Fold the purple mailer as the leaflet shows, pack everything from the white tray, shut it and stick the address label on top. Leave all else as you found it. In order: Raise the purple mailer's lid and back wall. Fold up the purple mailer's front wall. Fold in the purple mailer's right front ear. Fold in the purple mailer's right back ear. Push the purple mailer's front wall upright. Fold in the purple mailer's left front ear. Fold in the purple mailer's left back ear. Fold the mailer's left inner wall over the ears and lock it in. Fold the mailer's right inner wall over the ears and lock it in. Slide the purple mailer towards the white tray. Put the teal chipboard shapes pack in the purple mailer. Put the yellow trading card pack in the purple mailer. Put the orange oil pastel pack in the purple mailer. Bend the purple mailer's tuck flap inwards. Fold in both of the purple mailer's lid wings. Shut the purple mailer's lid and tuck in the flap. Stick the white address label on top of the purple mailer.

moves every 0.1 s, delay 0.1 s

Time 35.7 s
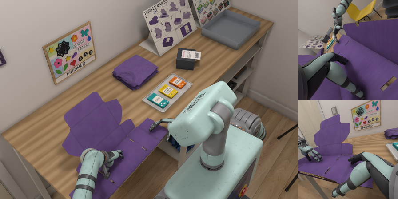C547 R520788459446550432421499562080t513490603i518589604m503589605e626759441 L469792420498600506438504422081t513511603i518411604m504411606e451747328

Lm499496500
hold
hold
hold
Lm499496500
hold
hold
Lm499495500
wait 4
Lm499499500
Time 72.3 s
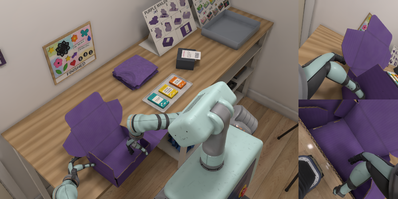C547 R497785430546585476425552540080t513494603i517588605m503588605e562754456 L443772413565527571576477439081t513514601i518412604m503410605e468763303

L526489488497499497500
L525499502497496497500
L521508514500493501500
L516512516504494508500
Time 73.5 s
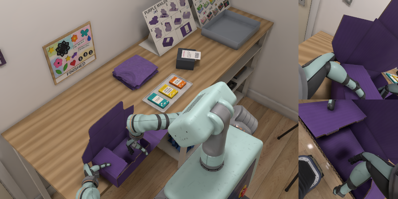C547 R497785430546585476425552540080t513494603i517588605m503588605e562754456 L455775415555529578583488446081t515514601i518409603m503410605e479769301

Lt493500499
Li500502500
Li500502500
hold
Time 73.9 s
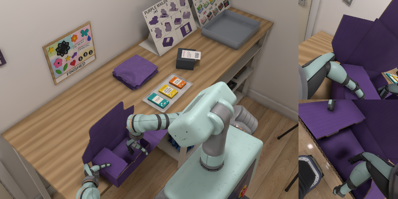C547 R497785430546585476425552540080t513494603i517588605m503588605e562754456 L456775415555529579583488446081t513513600i518412604m503410605e480769301

Rm503526492 Lt493500499i500501500
L501502502500501501500i499500500
hold
hold
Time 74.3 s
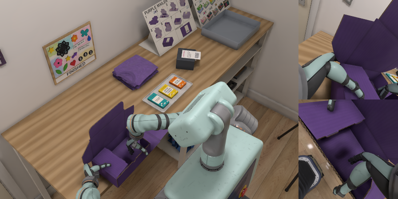C547 R497785430546585476425552540080t513494603i517588605m504588605e562754456 L456775415555528578583488446081t512513600i517412604m503410605e479769301

Li500502500
Li500504501
Li501505501
Li501505502
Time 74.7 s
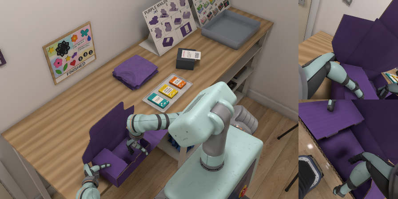C547 R497785430546585476425552540080t513494603i517588605m504588605e562754456 L456775415555529578583488446081t512513600i517415604m503410605e479769301

Li500505502
Li500505501
Li500505501
Lt495500500
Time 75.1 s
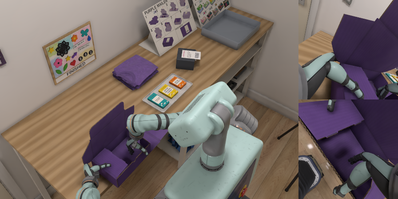C547 R497785430546585476425552540080t513494603i517588605m504588605e562754456 L456775415555529578583488446081t512513600i518421606m503410605e479769301

Rm502525492
Lt496501499
hold
hold
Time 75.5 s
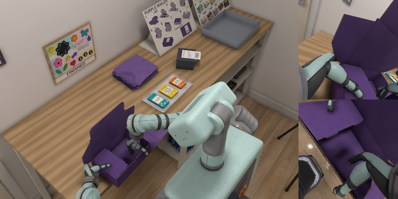C547 R497785430546585476425552540080t513494603i517588605m504588605e562754456 L456775415555529578583488446081t512513601i518422606m503410605e479769301

hold
Li499500500
Lt497501500i499499500
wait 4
Li501500500
Lt497500499i501499500
hold
hold
Lt497501499
hold
Rm502525493
hold
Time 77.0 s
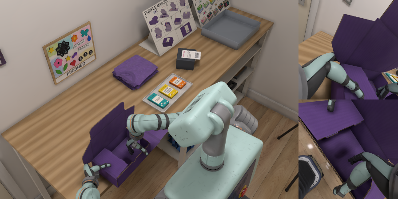C547 R497785430546585476425552540080t513494603i517588605m503588605e562754456 L456775415555529578583488446081t512513601i518419606m503410605e479768301

Li500500499
hold
Rm502525492 Lt498501499i500499499
R502498499498498498500t499506503i500494501m500501500
R503481497498496499500t499506502i500488501m500491500 Li499500500
R501471496498492502500m500485500 Li499501501
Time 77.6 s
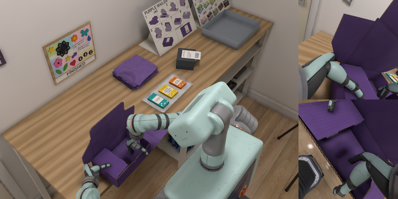C547 R497783430547585476425553539080t513495604i517584606m504594605e561752458 L455775415555529578583488446081t513514600i518418605m503410605e479769301

R499472494498488505500t500501500i500493499e496493504 Li499502501
R499476494498485507500t500498500i500495499m500490500e497500498 Lt496499501i500503501
R498478494498483507500t501517500i500494500m500495500e497501497
R497479494498483507500t500502500i500499500m500498500
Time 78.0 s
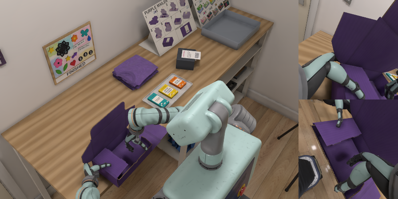C547 R496772428544588483415547522064t513498605i517574606m504576605e559750459 L456775415555529578583488446081t513515600i517420606m503410605e480769301

R496480495498484507500t500502500i501500500m500498500
R495483494498484507500t500499499i500501500m500498500 Lt495498500i500501500
R494487492499484508500t501516499i500489499m500494500
R493492490499484508500t500499500i500500499m500499500e495512484 L502499500
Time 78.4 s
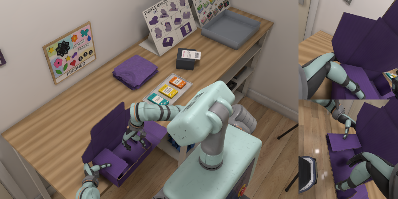C547 R494765426538592491407537498056t513504605i518572606m504573605e557751457 L455775415555529578583488446081t513515600i517421606m503410605e479769301

R492496488498484507500t500502500i500499500m500499500e494515479
R491499487498484507500t499494499i500506500m500502500 Li501500500
R490499487499484508500t500498499m500501500
R490499487499484508500
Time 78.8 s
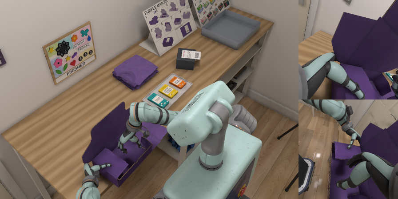C547 R489764421528596497407527474051t513507605i518571605m504572605e555756449 L456775415555529578583488446081t513515600i517422606m503410605e480769301

R491499487498483508500e496504491 Lt495499500
R491499488498483508500e496502495
R491499488499484508500e496501494 Lt494498500
R491499488499484508500e496499497
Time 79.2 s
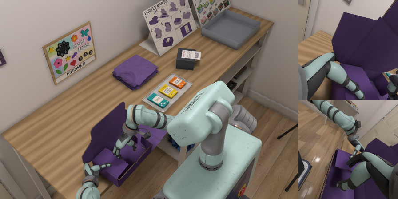C547 R484764415517599500414515451053t513506604i518572605m504572605e553757445 L456775415555529578583488446081t513515600i518421606m503410605e480769301

R491499488498484508500e496497501 Lt494498500i499500500
R491499488498484507500e495496502
R490498488499484508500e494494503
R488504484499487507500e493493503
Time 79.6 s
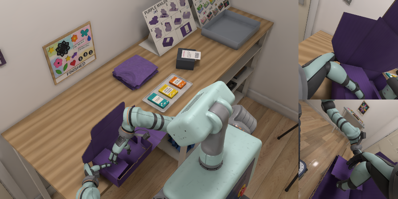C547 R479764410506600501428505431054t513506604i518572605m504572605e551755446 L456775415555529578583488446081t512515600i517421606m503410605e480769301

R483513477499492504500e489491501
R485514479499496502500e489492500 Li500501500
R493507489e495496500
Re499500500
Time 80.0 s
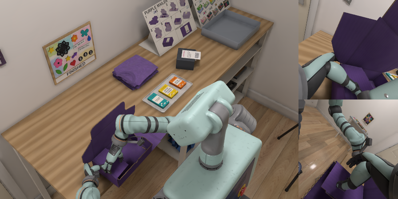C547 R472769402500600501436501423054t513506604i518572605m504572605e547752446 L456775415555529578583487446081t512515600i517422606m503410605e480769301

hold
hold
hold
Li501500500
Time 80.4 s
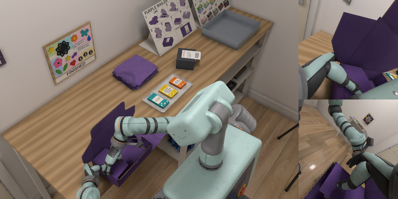C547 R472769402500600500436500423054t513506604i518572605m504572605e547753447 L456775415555529578583487446081t512515600i518422606m503410605e480769301

R502498500
hold
Li500501501
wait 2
R502504500 Li500501500
R502509499
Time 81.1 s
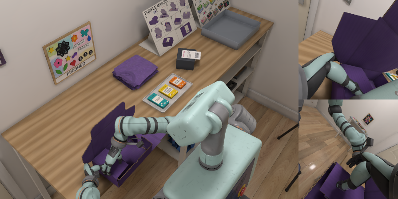C547 R472769402500600500436500423054t513506604i518572605m504572605e548753446 L456775415555529578583487446081t512515600i518422607m503410605e480769301

R503511499 Li500499500
R503511500 L501499500i500498499
R502509501 L498497498i500498499
R501507501e502500502 L495495497t497499500
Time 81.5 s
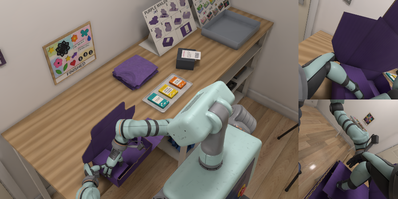C547 R473774401500600500436500423053t513506604i518572605m504572605e550755445 L455775415555529578583488446081t510514600i518421606m503410605e479768301

R501507501e502497505 L493494496t499499500i499500500
R502507501e503498504 L493494495t503498502
R502509500t499500501e503502501 L491493491t504497503
R502511500e504505497 L489492486t504497503i500501501
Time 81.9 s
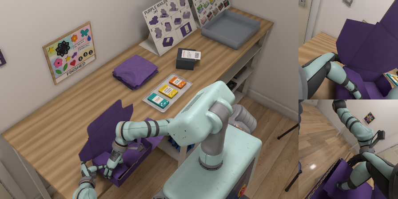C547 R473777402500600500436500423053t513506604i518572605m504572605e551755447 L452773413555529578583488446081t509513601i517421606m503410605e476766298

R501513500 L488492483i501495500e494493487
R501513500 L488492483t502500501i501491499
R501513500 L488492484i501491498
R501511500 L489492485
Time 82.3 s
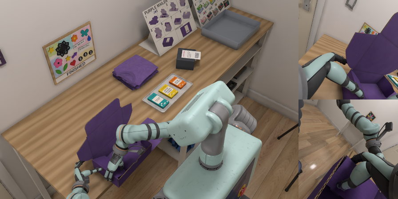C547 R473783402500600500436500423054t512505605i518572605m504572605e552757445 L446770406555529578583488446081t512510603i518415606m503410605e473763292

R501506500t500501500 L494495491
L499497497
hold
Rt501502499
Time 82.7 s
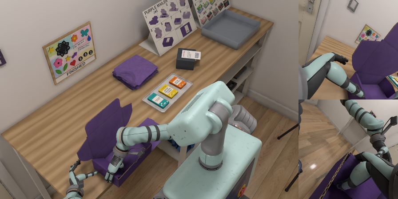C547 R473786402500600500436500423054t512505605i518572605m504572605e553758444 L444769402555529578583488446081t513511603i518411604m503410605e472761290

hold
hold
L502498500
L503498500
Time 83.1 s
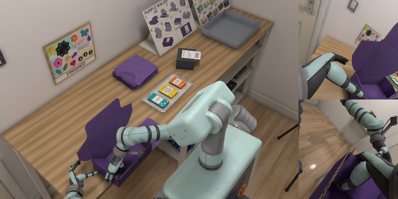C547 R473786402500600500436500423053t513506604i518572605m504572605e553758444 L444769403555529578583488446081t513511603i518411604m503410605e472761290

L503498500
hold
hold
Rt501501501
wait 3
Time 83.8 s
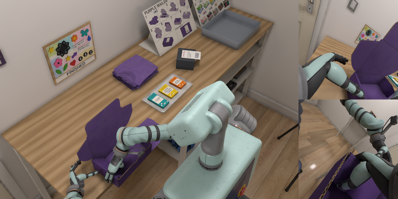C547 R473786402500600500436500423053t513506605i518572605m504572605e553758444 L444769402555529578583488446081t513511603i518411604m503410605e473761290

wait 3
Rt500502500
R501501499501499499500t500499500i500495500m500496500 L503498497500502502500t500491501i500507501m500505500
R499504497503499497500m500495500e492495500 L508496490501507507500t500486501i500513501m500511500
R498506495505500496500i500495500m500495500e488491502 L513495484501511512500t500485501i500514501m500512500
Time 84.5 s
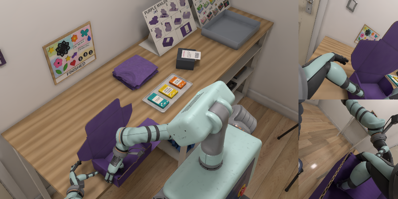C547 R473787401502600502437503423051t513505605i518569605m504570605e551757444 L446768401557531576581492442075t513504604i518418605m503414605e472760288

R498506495506501496500i500495500m500495500e487489502 L514495481501512514500t500487500i500512500m500512500
R498505496505500496500t500499500i500495500m500495500e488491500 L514495482501512514500t500487500i500511500m500512500
R498503497i500495500m500495500e493496498 L512495485501512513500t500487500i500511500m500512500
R499502498i500495500m499500500e498500498 L510495490501513513500t500486500i500512500m500512500
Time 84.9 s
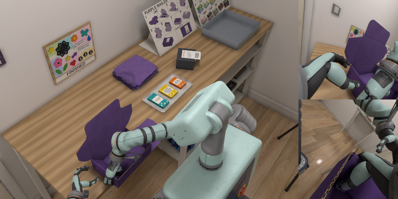C547 R472789400508599509437512423048t512503605i517564605m504564605e547753445 L451767392562543565569509428045t513488605i518432606m503429605e473757282

R500500499498501502500i500495500m500502500 L506496497501513513500t500489500i500512500m500512500
R500499499497501503500i500495500 L503497503501513513500t500490500i500513500m500512500
R500498499497500503500t500504500i500498500m500499500e503500503 L502496505501512513500t500490500i500512500m500512500
R500498499497500503500t501523498i500489497m500492498 L502497505501512513500t500492500i500506500m500511500
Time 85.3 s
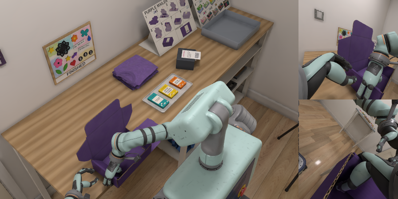C547 R471790399505600506436508423048t512502604i518559605m504566605e548754445 L453767392564555554551522417018t513476605i518447606m503443605e469756285

R500498498497500503500t503539493i499480493m500486497 L502497505501512513500t500497500i500505500m500505500
R500498498497500503500t504544487i499474489m500485495 L502496504501512514500t500499499i500503499
R501498498496500503500t503531490m500491497 L502496504500512514500t501488496i499510497m500504498
R501498499497500502500t504534485i500470486m501485496 L503497505500512513500t500498499i500502499m500501499
